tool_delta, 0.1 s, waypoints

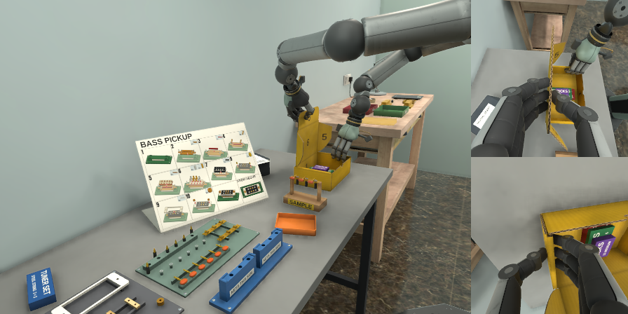R 433 452 1347, -29 96 1, -58 -17 -80, 4, tips 0 -11 144, 23 10 146, 0 11 146, -23 13 146. L 256 252 1268, 38 74 55, 81 2 -58, 0, tips 0 8 145, 23 -7 146, 0 -7 146, -23 -7 147. Base. Camera 516, -1 31 95, 100 4 0

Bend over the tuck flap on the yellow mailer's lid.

R501493499501500501496t500517490i500490495m500489496r500491496 L502517508528500526500t500481489i500508496m500511495r500511495 B500500500
